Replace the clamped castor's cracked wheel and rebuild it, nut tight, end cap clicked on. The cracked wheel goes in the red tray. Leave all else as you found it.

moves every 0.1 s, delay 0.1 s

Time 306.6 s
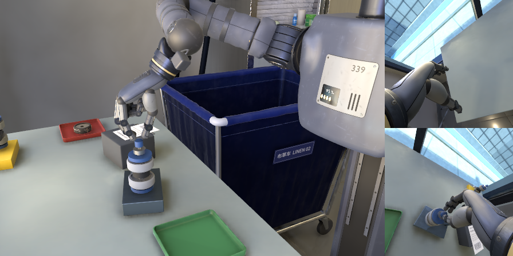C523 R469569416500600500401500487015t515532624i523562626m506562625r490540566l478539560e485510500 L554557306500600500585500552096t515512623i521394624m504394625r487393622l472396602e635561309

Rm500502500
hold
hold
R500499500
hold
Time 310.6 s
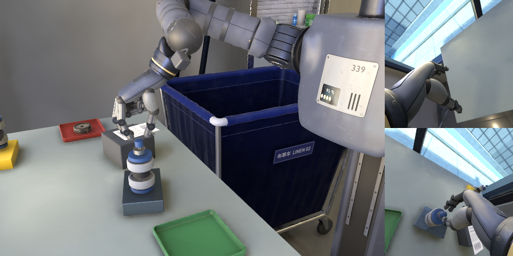C523 R470566417500600500401500487030t515524624i524568626m506569625r491540561l479539555e486509501 L554557306500600500585500552096t515512623i521394624m504394625r487393622l472396602e635561309

R521470515t500485500m500515500r500501503l501499503e510484514
R527477519r499501503l500500502
R526486518r500500502
R520492514r500500502l500500501
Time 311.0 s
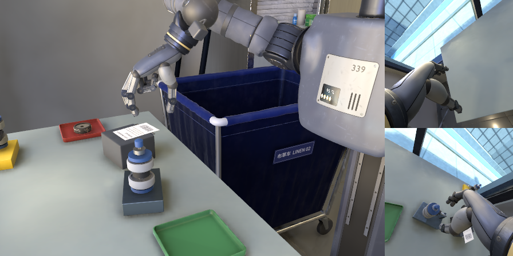C523 R478557423500600500401500487059t515510624i524584626m506584625r490540564l479539558e489504506 L554557306500600500585500552096t515512623i521394624m504394625r487393622l472396602e635560309

R512495509l500500501
R507498505l500500501
R503499502l500501501
R501499501
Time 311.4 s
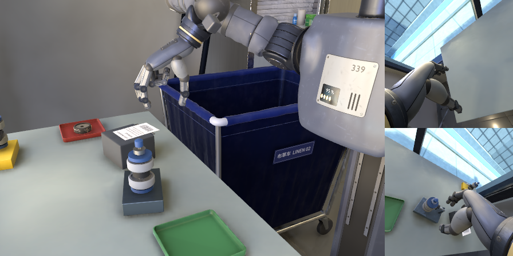C523 R483555427500600500401500487060t515509624i524584626m506584625r490540566l479539559e490504509 L554557306500600500585500552096t515512623i521394624m504394625r487393622l472396602e635561309

hold
hold
hold
hold
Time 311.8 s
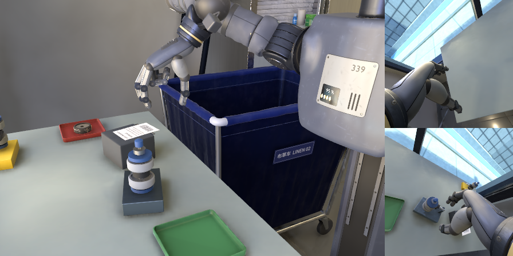C523 R483555427500600500401500487060t515509624i524584626m506584625r490540566l479539559e491504509 L554557306500600500585500552096t515512623i521394624m504394625r487393622l472396602e635561309

hold
hold
hold
hold
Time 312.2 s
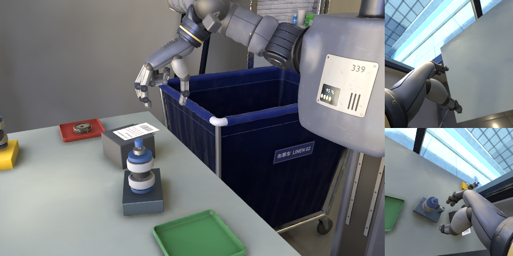C523 R483555427500600500401500487060t515509624i524584626m506584625r490540566l479539559e491504509 L554557306500600500585500552096t515512623i521394624m504394625r487393622l472396602e635561309

done
